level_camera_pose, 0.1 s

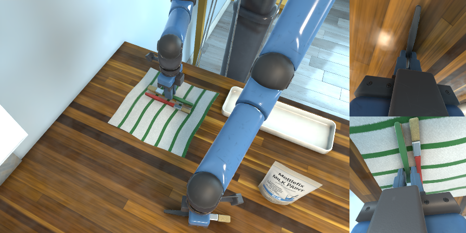R -10 765 605, 0 100 0, -46 0 -89, 17. L 69 772 176, 0 100 0, 12 0 99, 12. Base. Camera 797, 1 84 55, 100 -1 0
R498691401500600500454500411017 L517693294500600500512500599012 B500500500

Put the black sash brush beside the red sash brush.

R498687401 L517686297500600500513500599000
